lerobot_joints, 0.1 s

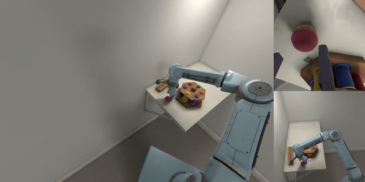R joints 17 66 76 98 139 -88 -14, 544 220 75, 0 0 -100, 91 41 0, 61. Torso joints 521. Base. Camera 10 218 655, 59 28 -76, 43 -90 0
{"j1.pos": 17.3, "j2.pos": 65.6, "j3.pos": 76.1, "j4.pos": 98.5, "j5.pos": 138.8, "j6.pos": -88.0, "j7.pos": -13.7, "grip.pos": 84, "t1.pos": 521.2, "forward.pos": 0.0, "left.pos": 0.0, "turn_left.pos": 0.0}

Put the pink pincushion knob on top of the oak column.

{"j1.pos": 17.0, "j2.pos": 67.1, "j3.pos": 75.0, "j4.pos": 99.1, "j5.pos": 136.5, "j6.pos": -86.4, "j7.pos": -13.4, "grip.pos": 84, "t1.pos": 521.2, "forward.pos": 0.0, "left.pos": 0.0, "turn_left.pos": 0.0}
